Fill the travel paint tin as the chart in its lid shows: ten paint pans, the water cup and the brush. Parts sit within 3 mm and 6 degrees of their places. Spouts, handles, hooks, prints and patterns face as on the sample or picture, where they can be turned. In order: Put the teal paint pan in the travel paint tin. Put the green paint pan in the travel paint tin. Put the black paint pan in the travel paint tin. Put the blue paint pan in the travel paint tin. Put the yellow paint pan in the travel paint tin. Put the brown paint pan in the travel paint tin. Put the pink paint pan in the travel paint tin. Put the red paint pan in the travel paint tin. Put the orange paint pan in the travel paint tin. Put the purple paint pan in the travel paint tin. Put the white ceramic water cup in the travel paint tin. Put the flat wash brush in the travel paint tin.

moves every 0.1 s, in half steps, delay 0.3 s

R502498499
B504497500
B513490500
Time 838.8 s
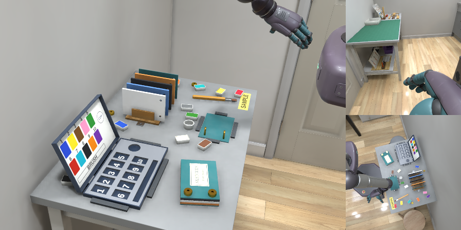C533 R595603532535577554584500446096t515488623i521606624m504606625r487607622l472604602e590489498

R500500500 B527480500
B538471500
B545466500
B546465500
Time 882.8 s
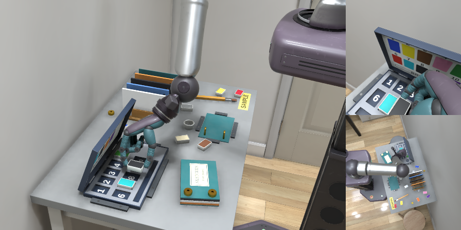C533 R479664440496587451400500507025t515519625i515574626m507544569r490541561l478540556e517547513

hold
hold
hold
R501504502503498501500
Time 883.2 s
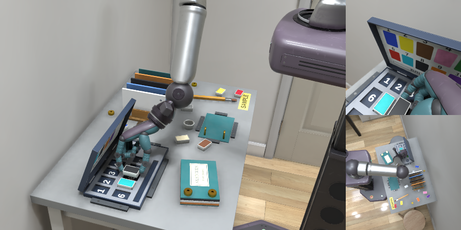C533 R476669441496586450400499507025t515519625i515574626m507544569r490541561l478540556e519553514

R501508502
R501512502503498501500
R503514501503498501500
R503512501
R503510501
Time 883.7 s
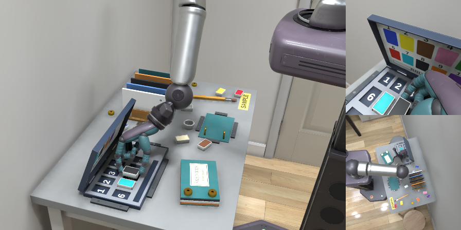C533 R476670441496587451400499506025t515519625i515574626m507544569r490541561l478540556e518553513

R501506502500500500500
hold
hold
hold
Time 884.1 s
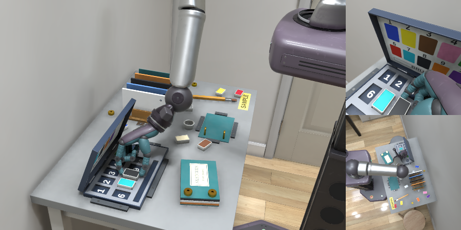C533 R476672441496587452400499505025t515519625i515574626m507544569r490541561l478540556e518555513

Rt500502500i500498500
Rt499500500i500499500
Rt500498500i500502500
Rt500497500i500503500
Rt500497500
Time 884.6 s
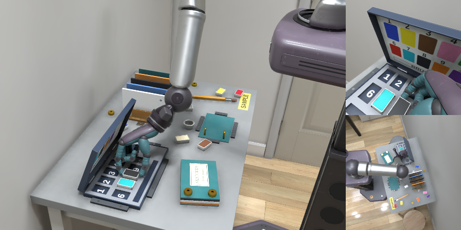C533 R476672441497587451400499505025t516519625i515574626m507544569r490541561l478540556e518555513

hold
R502492499t499498500
R504480500t499498500
R511466496m500500501
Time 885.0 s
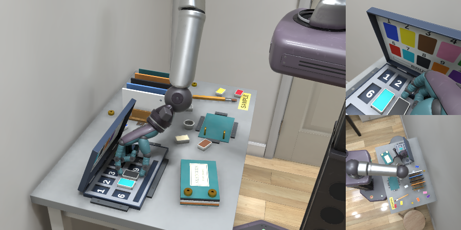C533 R476672441497587451400499505028t517517625i515577626m507544569r490541561l478540556e518555513

R525456492t499500500m500500503r500500502l500500502
R542448484t499501500m500500504r500499503l501499502
R553438480i500499500m500500504l501499503
R554428482501502502500r500500502l500500502
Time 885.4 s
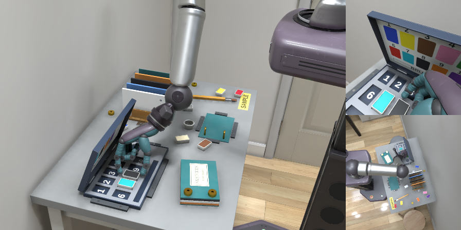C533 R476670441496587451400499506030t516515625i515578626m507544569r490541561l478540556e518553513

R543420491504504502500r500500502l500500502
R525408504505506504500r500500502
R506392518508508505500m500500501
R488380530510512508500
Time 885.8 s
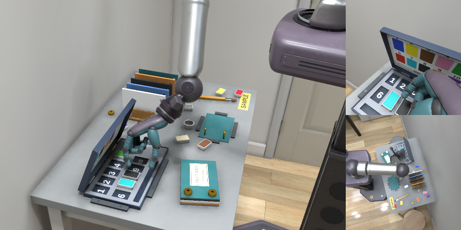C533 R483661438496587452400499506029t515516625i515577626m507544573r490540564l479539558e517545512

R474372546513516511500
R465382551516520511500
R458400555519520512500e528386476
R455428553518520510500e520418474
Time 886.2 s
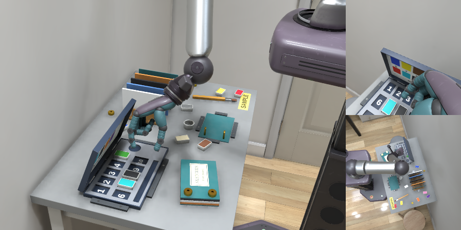C533 R485645440492589455401496510029t515516625i515577626m507544574r490540566l478539560e518529511

R454458548515518510500e510452478
R455490545511514507500e498486485
R455520545510512506500e488518496
R458542546e485540506
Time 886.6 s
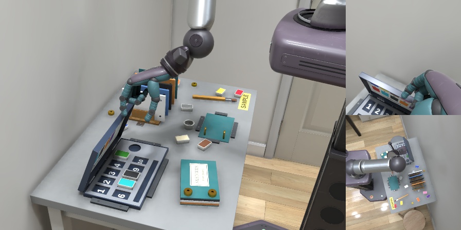C533 R478629449482592465403488520029t515516625i515577626m507544574r490540566l478539560e522510507

R462554541
R473554533501502502500
R485550518
R496538509
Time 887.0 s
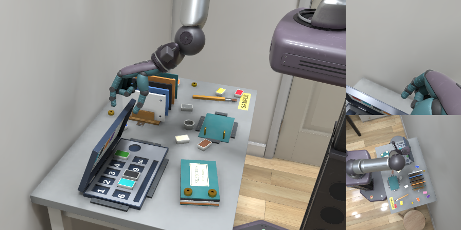C533 R471629456476593472405484526029t515516625i515577626m507544574r490540566l478539560e521510506

hold
R501508502
R503502501
hold
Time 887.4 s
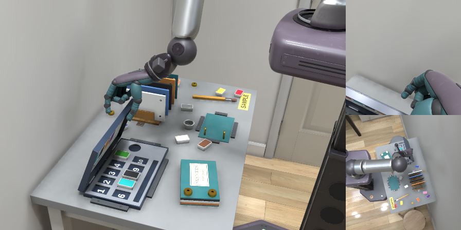C533 R467638460476593473405483527029t515516625i515577626m507544574r490540566l478539560e519518508

hold
R490498503
R476496507
R456492512503500501500
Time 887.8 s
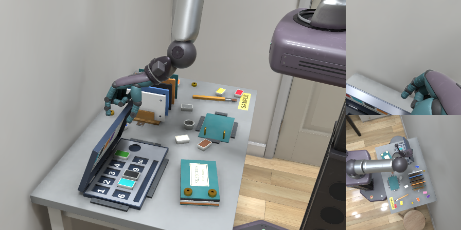C533 R467639460476593473405483527029t515516625i515577626m507544574r490540566l478539560e519519508

R440486517
R429484521
R421486524500500500500
R417492524
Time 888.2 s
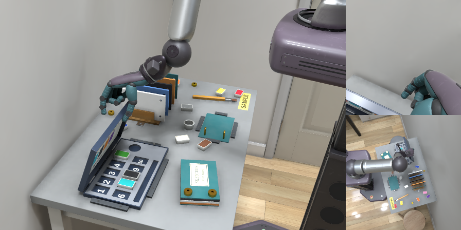C533 R462639461475593473405483527029t515516625i515577626m507544574r490540566l478539560e518519508

R417498524
R427504522
R441508519
R463506513
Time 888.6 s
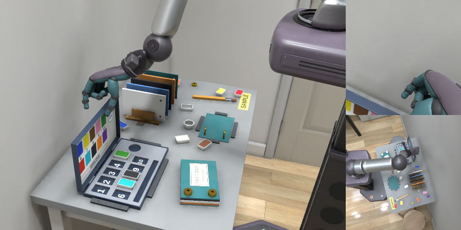C533 R449637465476593474405483526029t515516625i515577626m507544574r490540566l478539560e518517505

R484502507
R509500499
R528498493
R530498492
